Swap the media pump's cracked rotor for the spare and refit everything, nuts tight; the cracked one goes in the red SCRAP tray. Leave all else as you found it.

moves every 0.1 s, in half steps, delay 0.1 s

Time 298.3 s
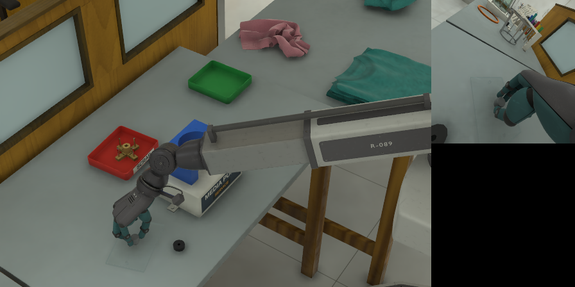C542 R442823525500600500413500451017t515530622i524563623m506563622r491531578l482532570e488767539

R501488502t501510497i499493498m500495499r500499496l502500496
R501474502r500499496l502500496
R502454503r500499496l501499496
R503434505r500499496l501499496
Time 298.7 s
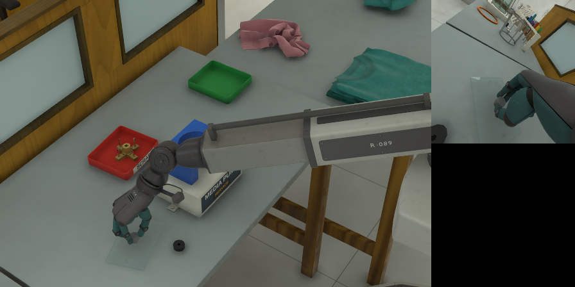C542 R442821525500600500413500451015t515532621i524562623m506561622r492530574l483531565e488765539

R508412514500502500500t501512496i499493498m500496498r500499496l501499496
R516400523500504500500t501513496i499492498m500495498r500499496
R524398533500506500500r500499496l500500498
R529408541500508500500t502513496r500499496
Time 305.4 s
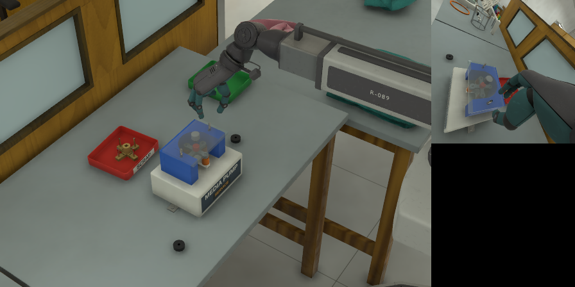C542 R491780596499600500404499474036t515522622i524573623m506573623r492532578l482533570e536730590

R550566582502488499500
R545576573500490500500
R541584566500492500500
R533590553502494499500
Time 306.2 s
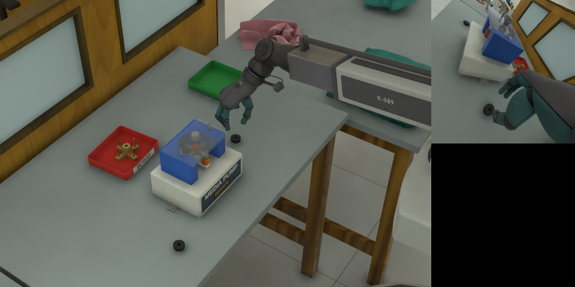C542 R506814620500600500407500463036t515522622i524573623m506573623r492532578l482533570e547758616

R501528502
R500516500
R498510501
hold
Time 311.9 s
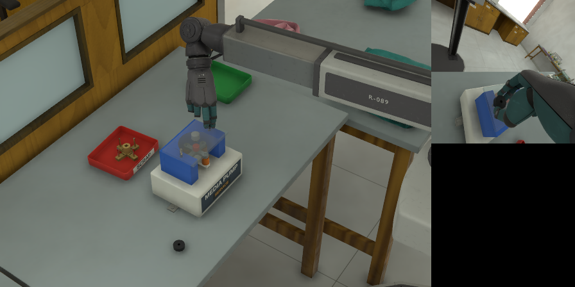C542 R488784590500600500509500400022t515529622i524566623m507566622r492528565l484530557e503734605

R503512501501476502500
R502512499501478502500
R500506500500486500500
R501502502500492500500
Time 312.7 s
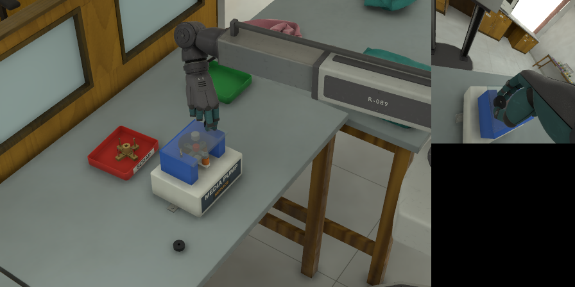C542 R488787590499600500521501402022t516529622i524566623m506565622r492528565l484530557e500736603

R500500500500614500500t504532485i497483495m499486494
R500500500500614500500t504533485i497483495m500485494
R498502501498616501500t504532485m500486494r500500498
R498500501499616503500t504531486m500487495
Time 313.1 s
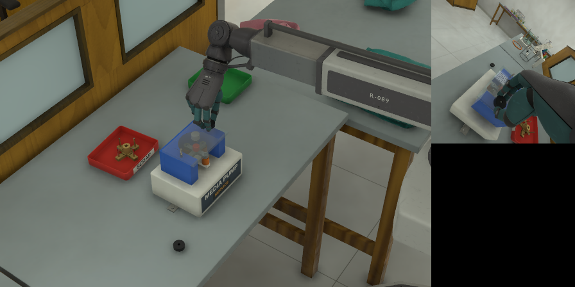C542 R489787590501600501440501420021t515529622i523565623m506565622r492529565l483531557e520735601

R498500501501616502500t504529488i498485497m499489496
R498502501501616502500t503526489i499487497m500490496
R498502501501612502500t503523491i499488497m500491497
R498500501503610501500t502518494i499492498m500494498l501500500
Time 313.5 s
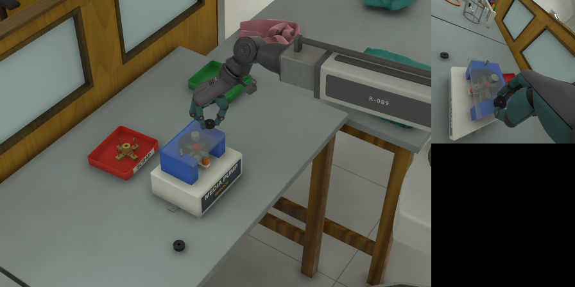C542 R489787590501600499400501495021t514529622i524565623m506565622r492529564l483531557e536735585

R498500501503608501500t503514496i498494499m500495499
R498502501503606501500t503512497i498495499m500496499
R497502502503608501500t503512497l500500501
R497502502503612501500t503511497
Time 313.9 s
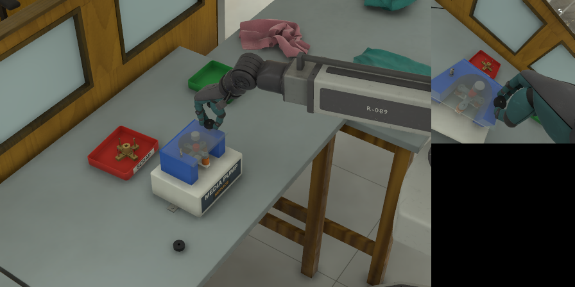C542 R489787590500600499428501570022t514529622i524566623m506566623r492529564l483531556e535735566

R498502504502614499500
R498500504502616499500t503513496
R498500504502616499500t503515495i499493498m500495498
R498502504501616497500t503516495m500494498
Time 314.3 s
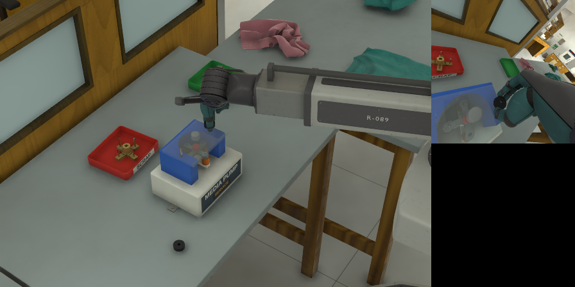C542 R489786590499600499496501600023t514528622i524566623m506566623r492529564l483531556e518735556

R498502504501616497500i499492498
R498500504499614498500t504518494m500493497
R499500505499590498500t502508498i499496500m500497499r500500499
R500500504500556496500t500499500i499500500m500499500r500500501l500500499
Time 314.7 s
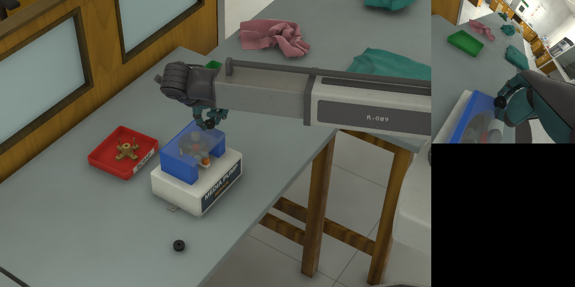C542 R488787590498600500579501561022t514529622i524566623m506566623r492529564l483531556e495736562

R499500503499528498500i500501500m500501500r499500500l500500499
Rt501499500r500500499l500500501
Rt501499500i500502500m500501500r500500499l500500501
Rt501498500i500504500m500502500
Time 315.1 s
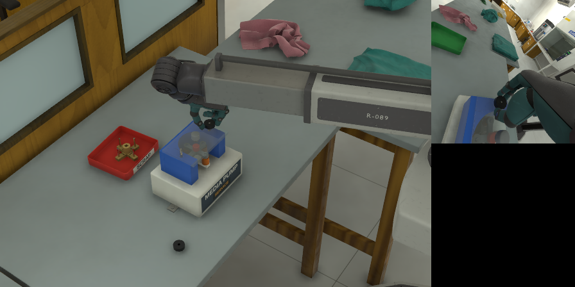C542 R488786590499600500589501545026t514527622i524567623m506568623r492529564l482531556e490736567

Rt501494500i500509500m500506500r500500502l500500502
Ri500505499m500506500r500501507l500500505
R502500503500486500500i500502499m500504500r500501506l500500507
R501500502500442500500t500499500m500501500r499502509l500500509
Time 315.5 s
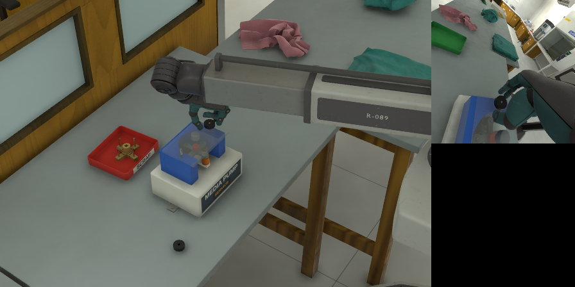C542 R488787590499600500589500547037t515522622i524574624m506574623r492529568l482531559e489736567

R499500503500404500500r499502507l500501509
R501498502500388500500r500501503l500500505
R501498502501384502500r500501503l500501503
R500500500501386502500l500501502
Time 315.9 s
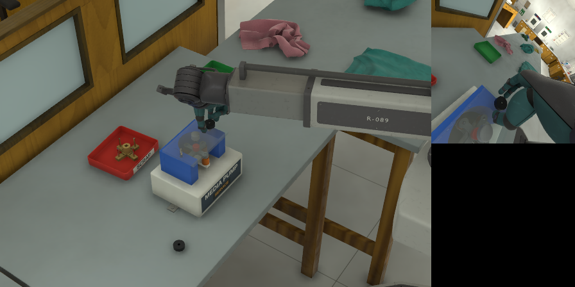C542 R488787590500600499536501593038t515521622i524573623m506574623r492531576l482531568e503736558

R501500502501384502500l500501502
R501500502501384502500l500501502
R502498499499386503500
R501498502499392503500
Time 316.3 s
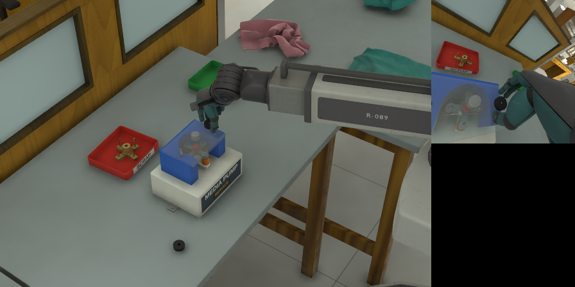C542 R488787590501600500451501587038t515521622i524573623m506574623r491532578l482532570e526735558

R502498503499396503500
R502500503499396503500
R500500504499396503500
R498500504498392501500
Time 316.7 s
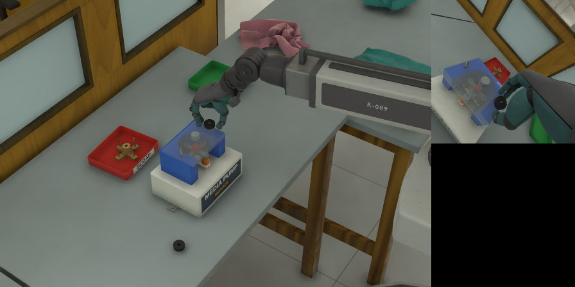C542 R489787590501600501403501526038t515521622i524573623m506574623r491532578l482532570e537735572

R497498502497388502500
R499498503497384502500
R499500503498384501500
R499500503497386499500
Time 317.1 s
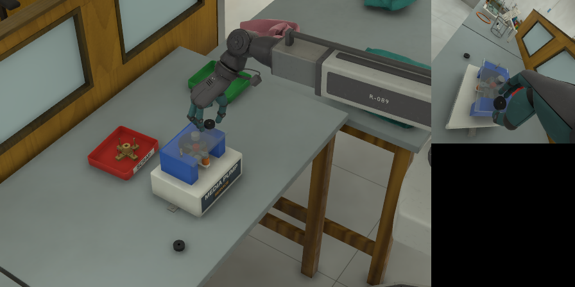C542 R489787590500600502417501444038t515521622i524573623m506574623r491532578l482532570e532735592

R499500503497386499500
R499498503497384499500
R499498503498386497500t500502500m500498500
R499498503498412497500t500505500i500496500m500495500
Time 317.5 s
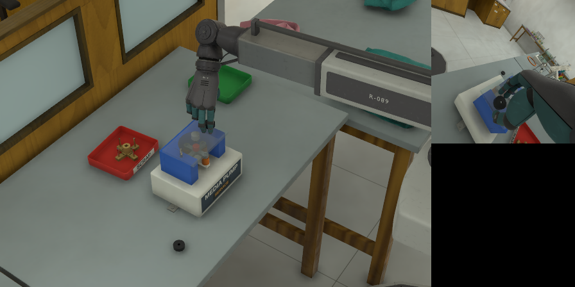C542 R489787590499600501479501402038t515521622i524573623m506574623r491532578l482532570e512736604

R499498503497448499500t500506500m500494500
R500500500499474498500t500505500i500496500m500494500
Rt500505500i500496500m500495500
R499500503t500500499i500496500
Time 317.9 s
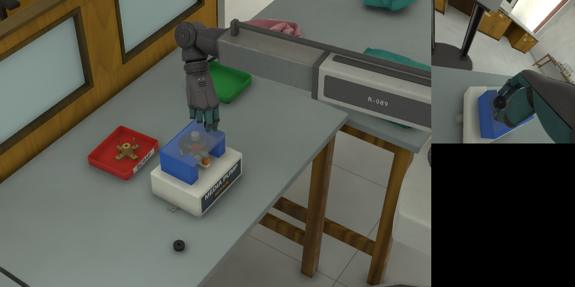C542 R489786590499600500525501403027t515526622i524569623m506567623r491532578l482532570e500736603

Ri500496500m500499499
R501500502500502500500t502515495i499494499m500492497r500499498l501500499
R501500502500538500500t504531487i498487496m499484493r500499496l501499496
R499500503500586500500t505536484i497483495m499481492l502499496
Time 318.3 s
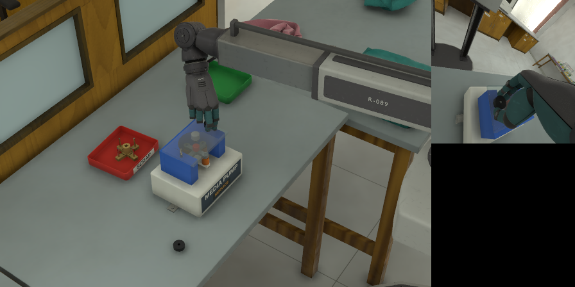C542 R488787590500600501521501402023t515528621i524566623m506566623r491531578l482532570e500736603

R500500500500610500500t504532486i498485496m499483493r500499496l502499496
R500498500501616502500t505534484i497483495m500482492r500499496l502500496
R500500500499616503500t505535483r500499496l501499496
R500500500499614503500t505533484m500484493r500499496l501499496
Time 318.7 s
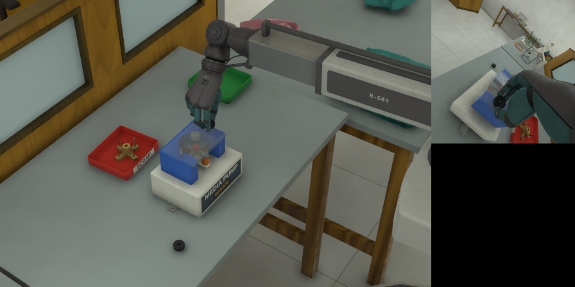C542 R488787590501600501452501412021t514529622i524566623m506564622r492530574l483531565e519735602

R502500499501616502500t505530487i498487496m499487494r500499496l500499496
R500500500501616502500t505526490i499489497m499488495r500499496
R499500498501612502500t505523492i499491498m499489496r500499496l500500498
R499500498501610502500t504521492i499492498m499490496r500499496l501501498
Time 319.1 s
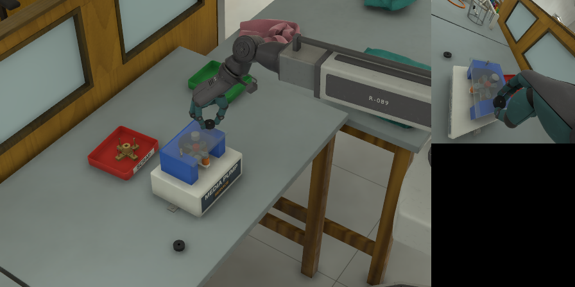C542 R489787590501600500400501491022t514529622i524566622m507565623r492529569l483530559e535735586

R497500499501608502500t504520493m499491496r500500496
R497500499503606501500t504519493i498493498l500501499
R497500499503608501500t505522492i498491498m500489496r500500497
R497500502503612501500t505526489i498489497m500486494r500500497
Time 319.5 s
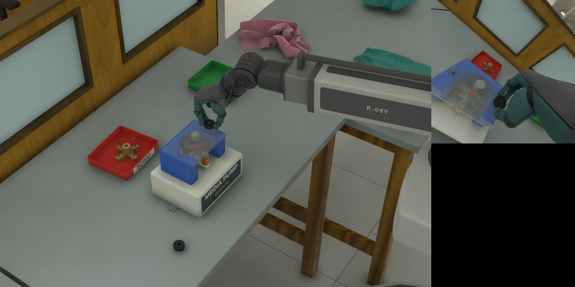C542 R489787590500600499419501559022t514529622i524566622m506565623r492529566l484531557e536735567

R497500502502614499500t506531486i498485496m499483493
R497500502502616499500t506532486
R498500504502616499500
R498500504501616497500t506531486
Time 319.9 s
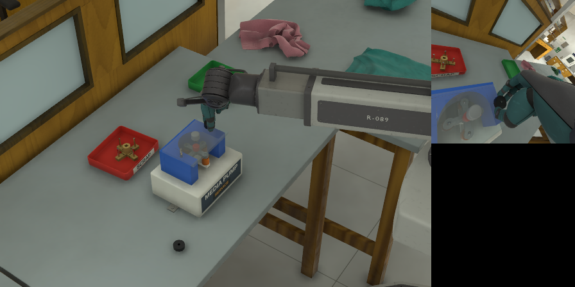C542 R489787590499600499503501600021t514529621i524565622m505565622r492528564l483531557e519735556

R498500504501614497500t506529487i498487496m501485494
R499500505501614497500t505527488m501486494
R499500505499596498500t503514495i499494498m501493497r500500499
R499500505499564498500t500500501i500500501m499500500r500500501l501500500
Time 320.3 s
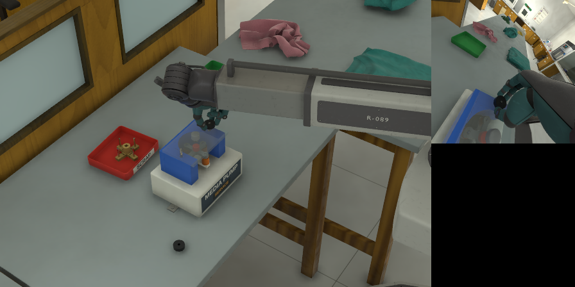C542 R489787590499600500577501564021t514529621i524565622m506565623r492528564l483531557e496736561

R499500503499534498500t501500500i500501500r499500500l500500499
R499500503t501500500i500501500m499500500r500500499l499500500
Rt501500499r500500499l500500501
Rt501499500i500501500m500501500l500500501
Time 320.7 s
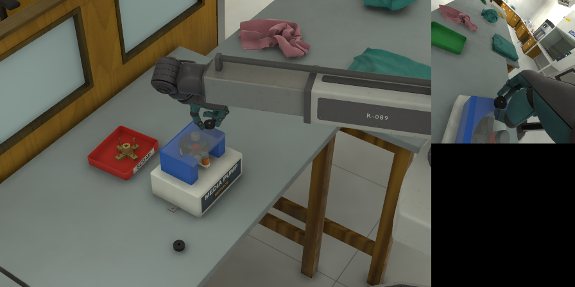C542 R488787590499600500589501545025t513527622i524567623m505567623r492528564l483531556e490736567

Rt501495499i500505500m500504499r500500501
Rt501493500i500507500m501507499r500501506l500500506
R501500502500486500500t501495500l500500509
R501500502500444500500m501503500l500501510
R499500503500404500500t501500500r499502507l500501505
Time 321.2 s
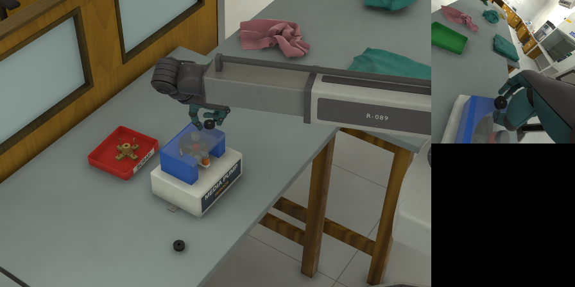C542 R488787590500600500588500547036t514522621i524573623m505572622r492529568l482531560e490736566

R501500502500388500500i500499500r499502507l500502504
R501498502501384502500r499500504l500501502
R501498502501384502500m501500500r500501503l500501502
R503500501501386502500l500500503
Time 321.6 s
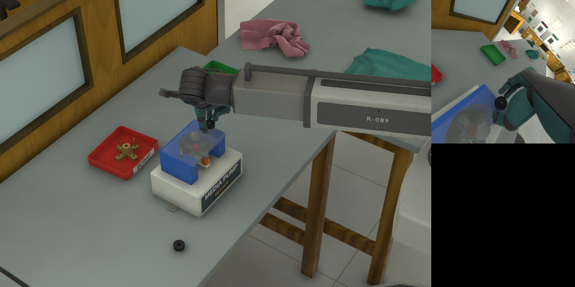C542 R488787590500600499526501597038t515521621i524574623m506574622r491531577l482532568e509736557

R500500500501384502500
R500498500499386503500
R501498502499392503500
R502498503499394503500
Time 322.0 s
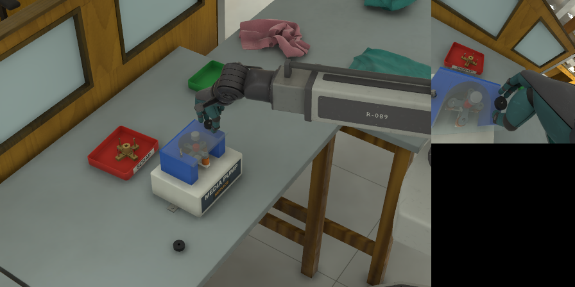C542 R488787590501600500443501582038t515521621i524573623m507574622r492532578l482532570e530735561

R500500504499394503500
R500500504499396503500
R499498503498394501500
R499498503497388502500
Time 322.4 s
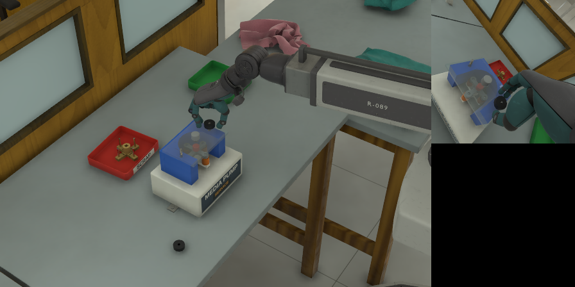C542 R489787590501600501401501516038t515521621i524573623m507574622r492532578l482532570e538735576

R499500503497386502500
R499500503498384501500
R499498503497384499500
R499498503496384498500
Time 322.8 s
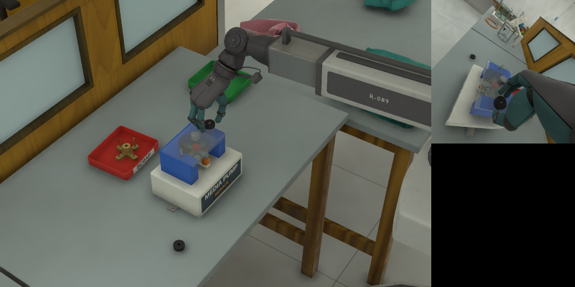C542 R489787590499600502424501435038t515521621i524573623m507574622r492532578l482532570e528736596

R499500503496384498500
R499500503497388499500i500501500
R497498502499414498500t500504500i500497500m500496500
R498498501498448497500t500507500i500494500m500493500
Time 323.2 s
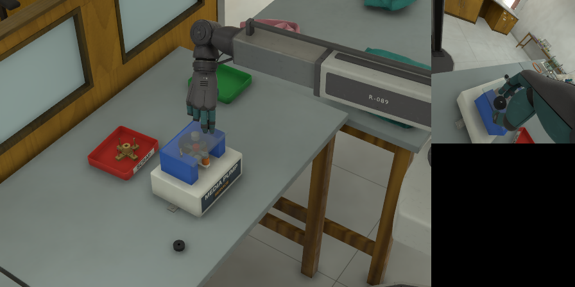C542 R489787590498600501501501400038t515521621i524573623m507574622r492532578l482532570e506736604

R501498502499474498500i500493500m500496500
Rt501509498i499497500m500496499r500499498l501500499
Rt503524491i498490498m499489496r500499496l501499497
R498500501499500498500t505539480i497480494m499481492l501499496
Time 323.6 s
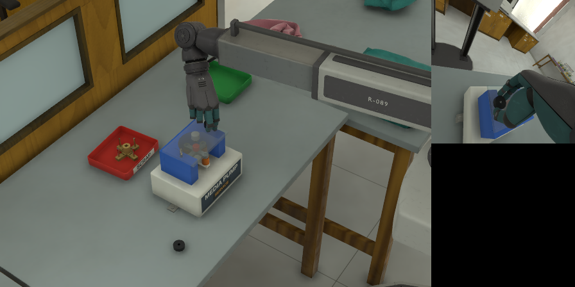C542 R489787590499600500525501403026t515527621i524568623m507568622r492532578l482532570e500736603

R500500500t506542476i497477492m499479490r500499496l502499496
R500500500500504500500t506542475i497475491m499478489r500499496l502500496
R500500500500540500500r500499496l502500496
R502500499500584500500t506541476i497476492m497479490r500499496l501499496
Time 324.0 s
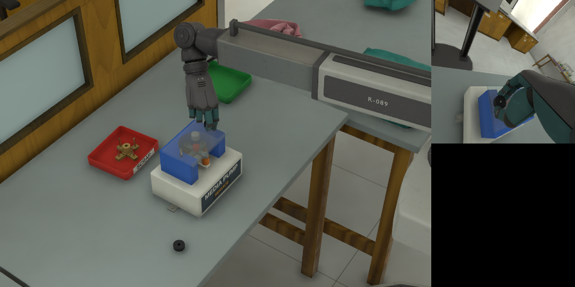C542 R488787590500600500525500403021t515530621i523567622m507566621r492530574l483531566e500736603

R503500501500608500500t506539478i497479493m496480491r500499496l500499496
R500500500501614502500t506534483i498483495m498484493r500499496l500499496
R497500499501616502500t504528487i499486496m502488495r500499496
R497500499499616503500t503524491i499489498m501490497r500499496l500501498
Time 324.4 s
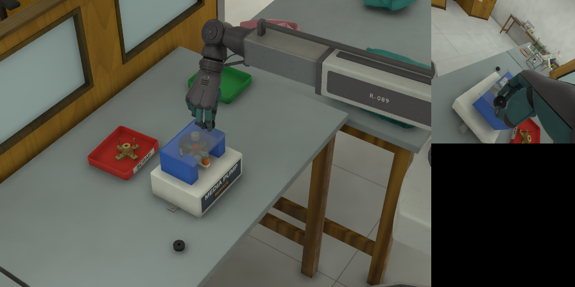C542 R489787590501600501453501412021t515530621i523566622m505565621r492529569l483530560e519736602

R499500498501616502500t502521493i498490498m500492498r500500496
R499500498501616502500t502519493i498492498m500493498l500501499
R498500501501614502500t502517494i498493498m500494498r500500497
R498500501501612502500t503519493m500493497r500500497
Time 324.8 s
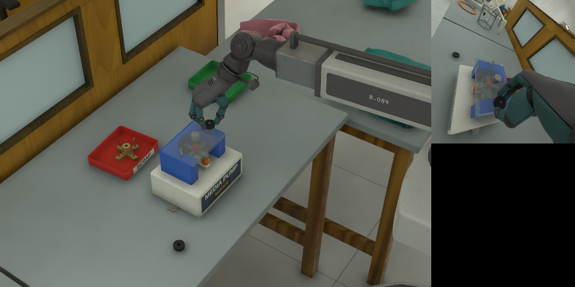C542 R489787590501600500405501470022t515529622i524566623m506565622r492528566l483531557e535735586

R498500501503608501500t504525490i498488497m499489496
R498500501503606501500t505532485i498484495m499485493
R497500502503606501500t506536482i498481494m499483492
R497500502503610501500m499483492
